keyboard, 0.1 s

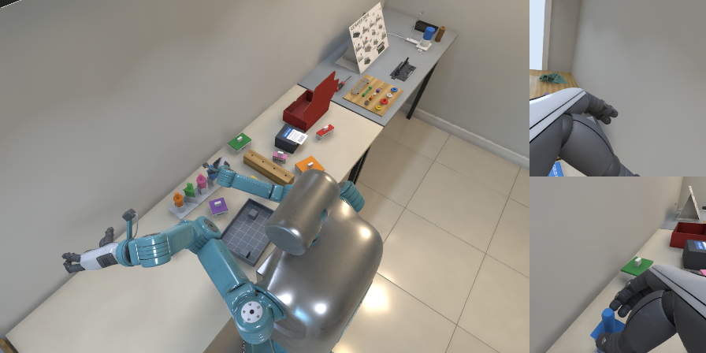R -196 1260 1016, -60 74 30, 47 2 88, 34, tips 15 23 125, 21 71 126, 4 73 126. L -424 837 416, -58 53 62, 73 0 68, 96, tips 15 12 123, 21 -106 124, 4 -106 125. Base. Camera 1381, 3 79 61, 100 -3 0

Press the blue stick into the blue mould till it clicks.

R> d5 r8 s2 x1
